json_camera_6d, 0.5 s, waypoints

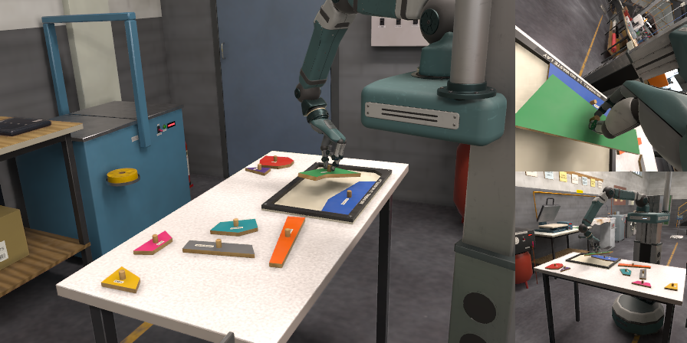R 214 -17 1511, -12 98 16, 66 20 -72, 3, tips 17 33 124, 17 57 125, 7 45 63. Base. Camera 1369, -5 -95 -32
{"arm": {"position": [0.214, -0.017, 1.511], "rotation": [0.738, -0.019, 0.674, 0.664, 0.195, -0.722], "gripper": 0.003, "thumb": [0.017, 0.033, 0.124], "index": [0.017, 0.057, 0.125], "middle": [0.007, 0.045, 0.063]}, "base": [0.000, 0.000, 0.000]}

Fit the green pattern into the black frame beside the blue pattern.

{"arm": {"position": [0.215, -0.006, 1.521], "rotation": [0.667, 0.071, 0.742, 0.727, 0.155, -0.669], "gripper": 0.001, "thumb": [0.017, 0.042, 0.122], "index": [0.018, 0.047, 0.122], "middle": [0.007, 0.044, 0.063]}, "base": [0.000, 0.000, 0.000]}
